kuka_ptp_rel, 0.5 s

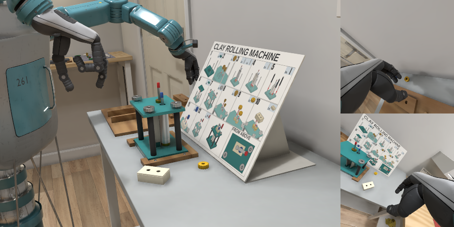R joints 63 66 -20 128 77 -96 33, 448 -302 263, 0 0 -100, 97 26 0, 24, tips 15 19 125, 15 74 125, 6 43 74. L joints 117 56 -123 96 61 -84 126, 554 443 103, 11 0 -99, -19 -98 -2, 34, tips 15 -22 125, 24 -72 126, 6 -71 126. Torso joints 249. Base. Camera 730 -923 393, -19 94 -29, 98 17 -8

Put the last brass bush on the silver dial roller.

R: GRIP(24.8)
L: PTP_REL {A1 -6.22, A2 0.26, A3 -0.47, A4 -10.83, A5 0.31, A6 6.26, A7 2.23}
